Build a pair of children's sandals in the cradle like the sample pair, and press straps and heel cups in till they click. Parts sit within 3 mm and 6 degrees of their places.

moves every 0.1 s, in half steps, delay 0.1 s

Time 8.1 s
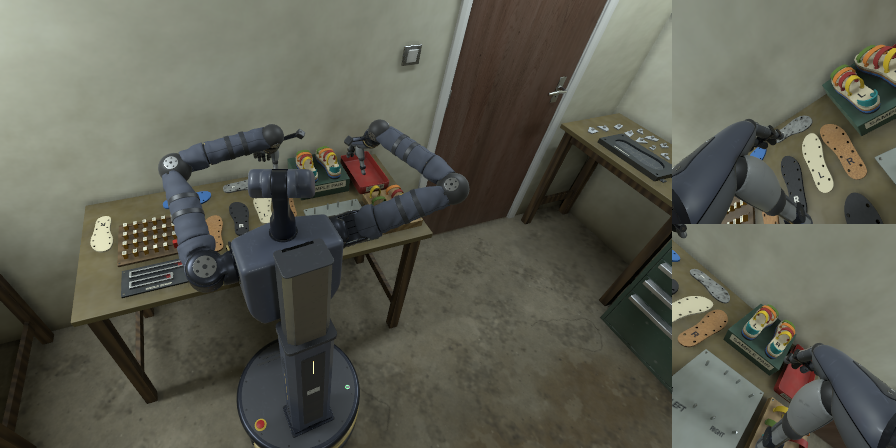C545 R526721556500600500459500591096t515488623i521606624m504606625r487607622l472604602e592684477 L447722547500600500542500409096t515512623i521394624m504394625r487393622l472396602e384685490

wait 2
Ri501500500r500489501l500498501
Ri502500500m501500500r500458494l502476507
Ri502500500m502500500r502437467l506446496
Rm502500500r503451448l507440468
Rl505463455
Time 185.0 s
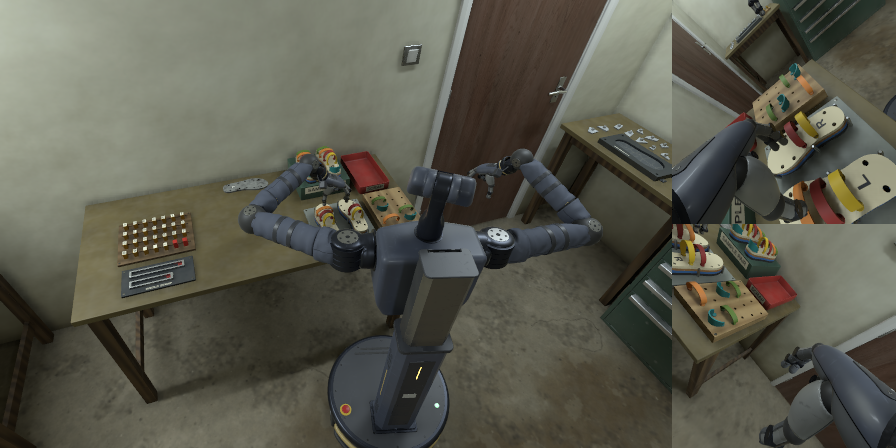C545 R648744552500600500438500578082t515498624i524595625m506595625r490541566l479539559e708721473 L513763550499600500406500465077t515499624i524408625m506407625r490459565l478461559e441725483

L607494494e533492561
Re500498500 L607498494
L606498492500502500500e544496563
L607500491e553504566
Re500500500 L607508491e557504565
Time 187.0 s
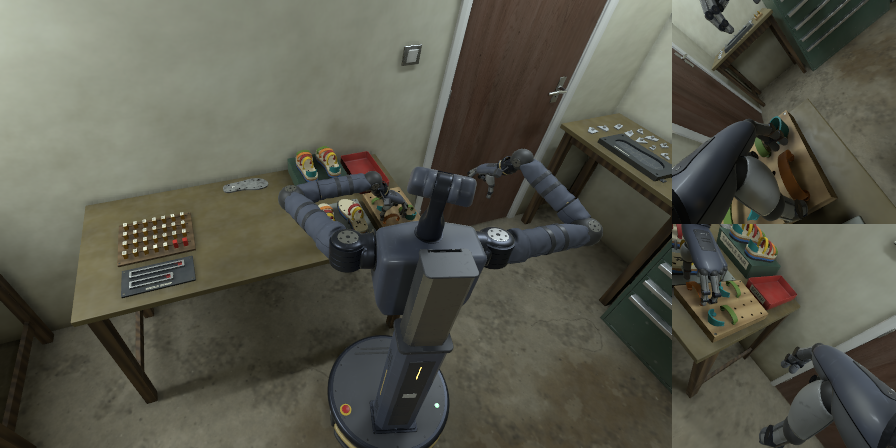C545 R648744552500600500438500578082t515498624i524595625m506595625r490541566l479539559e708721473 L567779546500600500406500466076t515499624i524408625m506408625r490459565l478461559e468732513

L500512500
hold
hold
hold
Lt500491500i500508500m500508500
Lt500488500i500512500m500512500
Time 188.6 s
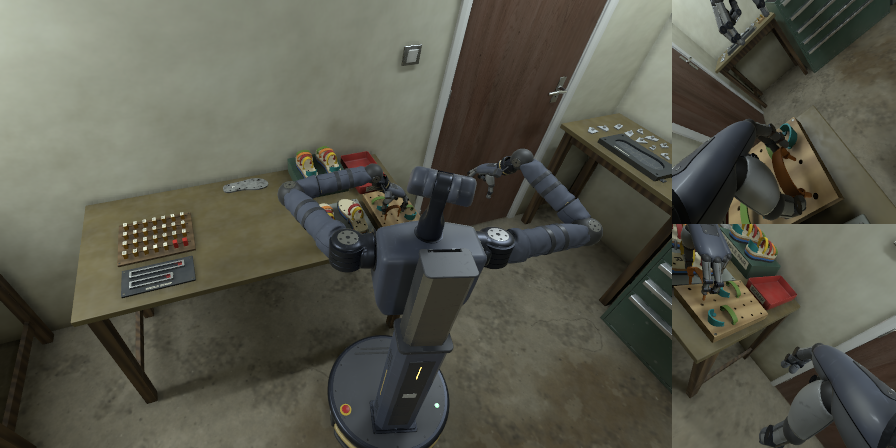C545 R648744552500600500438500578082t515498624i524595625m506595625r490541566l479539559e708721473 L566764546500600500406500466066t515494624i524413625m506413625r490460560l479461554e467724514

L462432513r500499497l500499498
L446452520
L429474526
L415490531r499499499l500499499
L407500534
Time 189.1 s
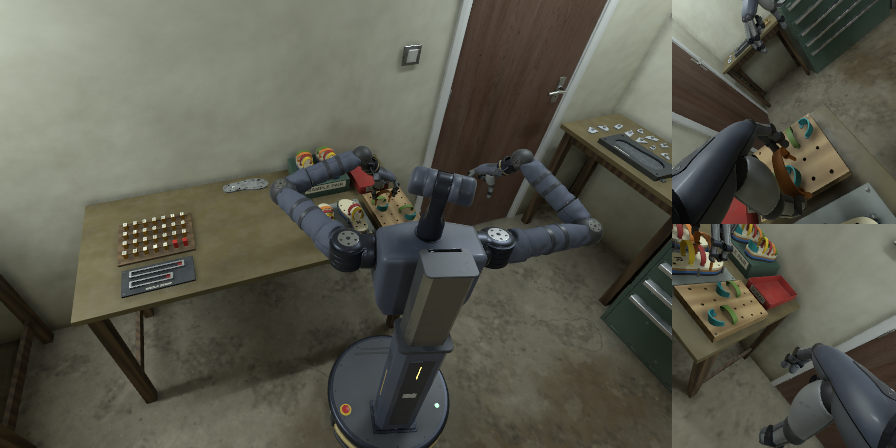C545 R648744552500600500438500578082t515498624i524595625m506595625r490541566l479539559e708721473 L550753552500600500406500466066t515494624i524413625m506413625r490458557l479460552e459721507

L404502534e459504462
L410506532499498501500r500499499l500499499e467504465
L421516529e472506469
L436536524
L455556517
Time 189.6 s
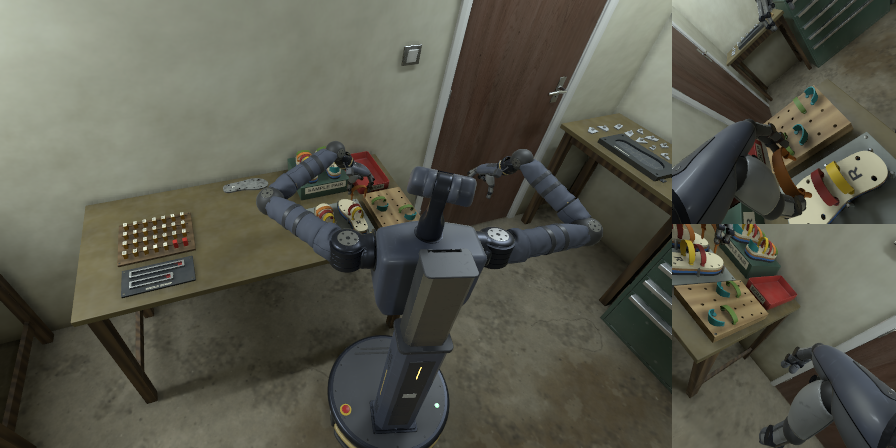C545 R648744552500600500438500578082t515498624i524595625m506595625r490541566l479539559e708722473 L528757560500600499406500466066t515494624i524413625m506413625r490457556l478458551e451723498

L473564510
L487558504
L497538500
L501518499
hold
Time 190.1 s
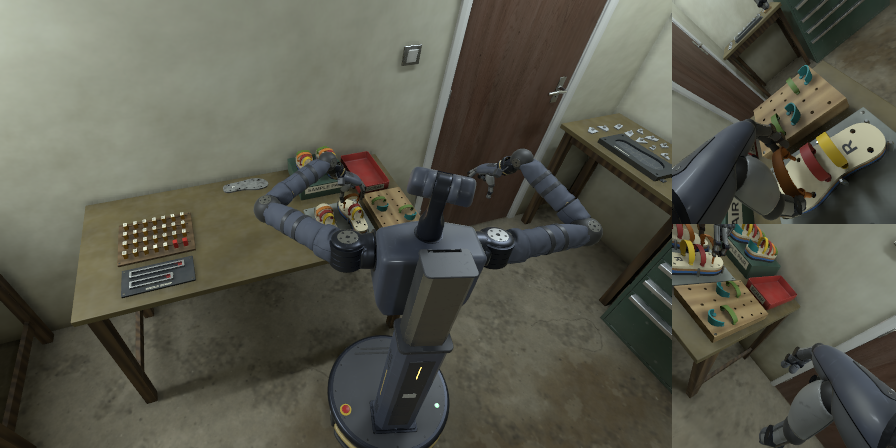C545 R648744552500600500438500578082t515498624i524595625m506595625r490541566l479539559e708721473 L524769561500600499406500466066t515494624i524413625m506413625r490457556l478458551e449729496

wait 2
L501500499
L503504497503502500500
L503508497503504500500
L501510499
L501510501t499488500
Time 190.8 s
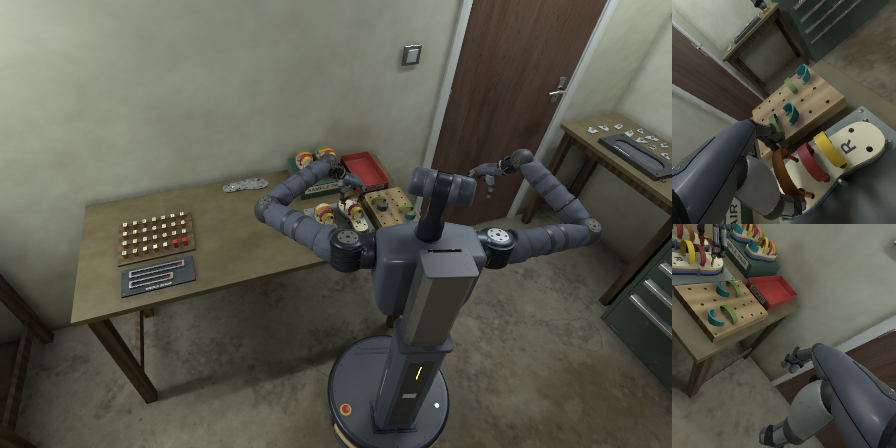C545 R648744552500600500438500578082t515498624i524595625m506595625r490541566l479539559e708721473 L525770561500600501405500467066t515494624i524413625m506413625r490457556l478458551e449729496

L500510500
L500510500
L500510500
L500510500
L500510500
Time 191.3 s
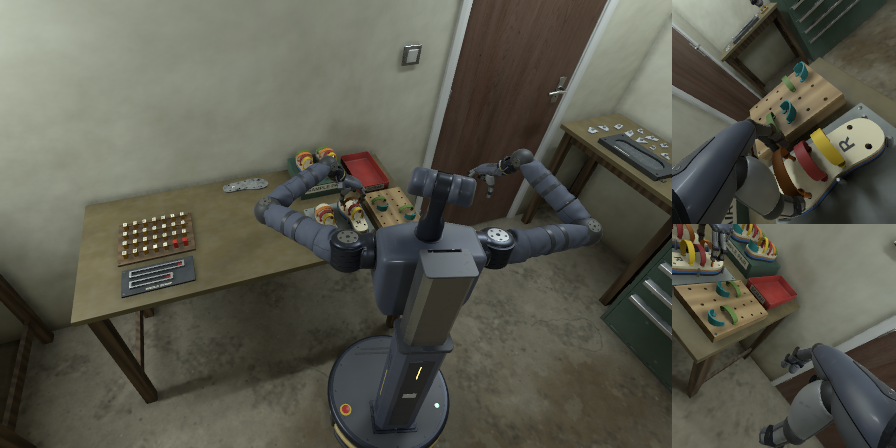C545 R648744552500600500438500578082t515498624i524595625m506595625r490541566l479539559e708721473 L525773561500600501405500467066t514494625i524413625m506413625r490457556l478458551e449730496

L500512500
L500512500
L500510500
L500510500
L500510500
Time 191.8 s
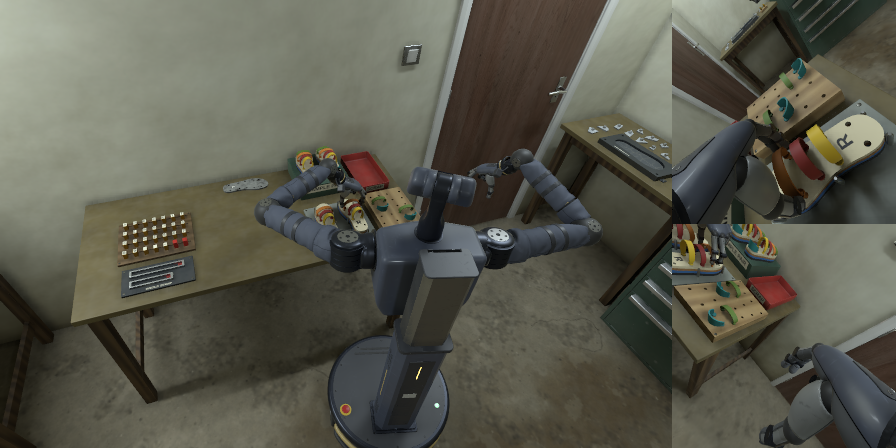C545 R648744552500600500438500578082t515498624i524595625m506595625r490541566l479539559e708721473 L525776561500600501405500467066t514494625i524413625m506413625r490457556l478458551e450732496

L500510500
L500508500
hold
Lt501487500m501506500
hold
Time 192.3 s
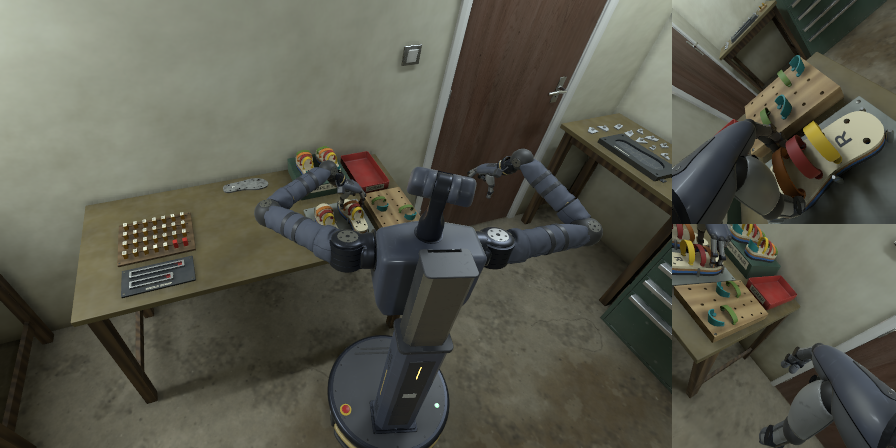C545 R648744552500600500438500578082t515498624i524595625m506595625r490541566l479539559e708721473 L525778561500600501405500467066t514494625i524414625m507413626r490457556l478458551e450732496

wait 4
L501502499
hold
hold
hold
Lt501494500i499503500m500503500
Lt500499500i500500501m500501500
Lt500501500i500498500m500498500
Lt500502500i500497500m500497500
Lt500503500i500496499m500496500
Lt500503500
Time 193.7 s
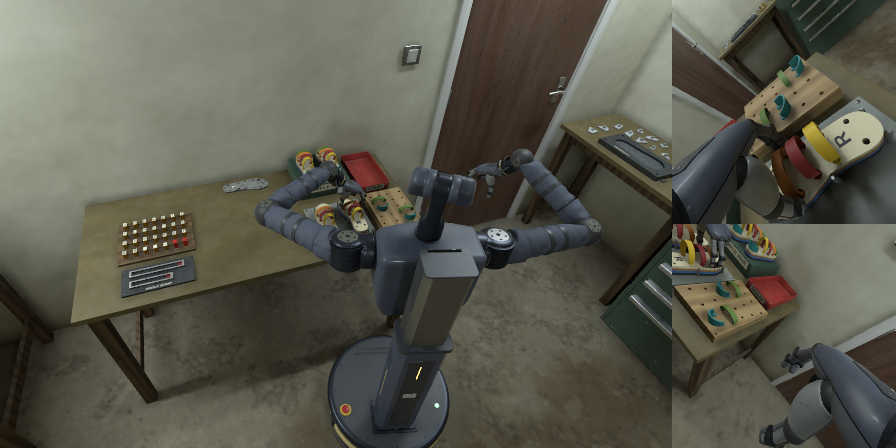C545 R648744552500600500438500578082t515498624i524595625m506595625r490541566l479539559e708721473 L525778561500600501405500467072t514497624i524410625m506410626r490457556l478458551e450732496

Li500497500m500497500r500501502l500501501
Lr500501504l500502504
Lt501500500l501503504
Lt501500500r500501506l501501505
L500486500
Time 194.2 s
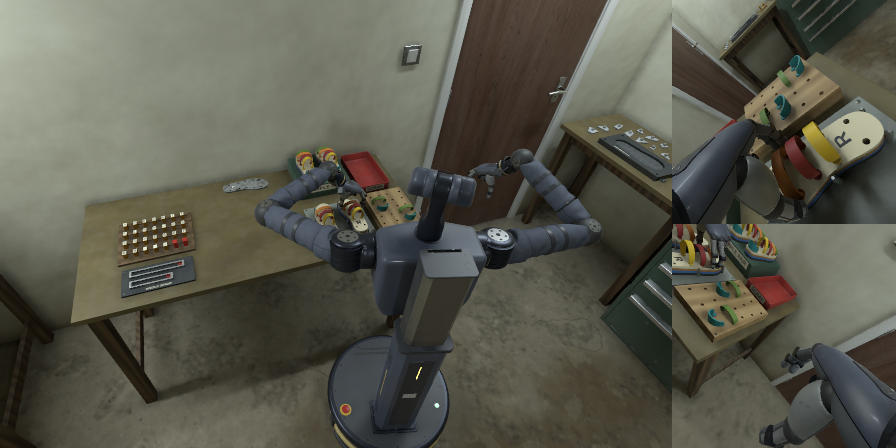C545 R648744552500600500438500578082t515498624i524595625m506595625r490541566l479539559e708721473 L525778561500600501405500467077t515499624i524407625m507407626r490459561l478461555e450732496

L500466500r500501505l500500503
L500450500r500500502e497476500
L500446500r500500502l500500502e499474501
L511456506e509476514
L530470515l501500501e521488527
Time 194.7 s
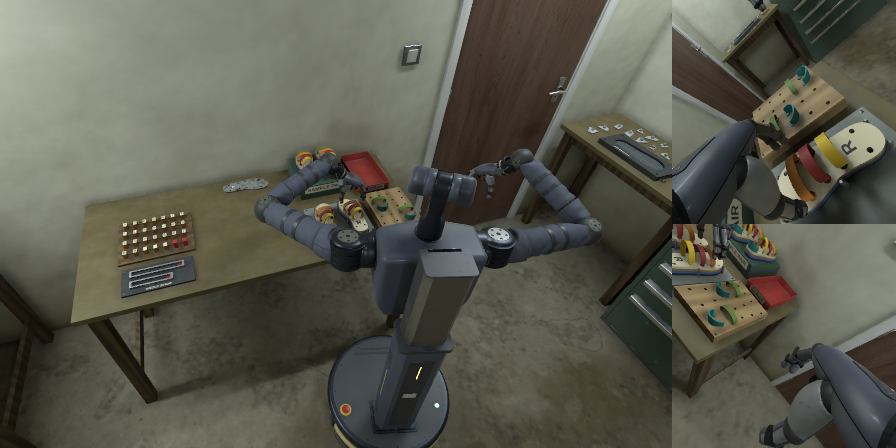C545 R648744552500600500438500578082t515498624i524595625m506595625r490541566l479539559e708721473 L526767561500600501406500467077t515499624i524407625m507407626r490459566l478461559e450727497

Re500500500 L551484528e536494544
L571492536500498500500
L582498542
L586500546500498500500
L579510542
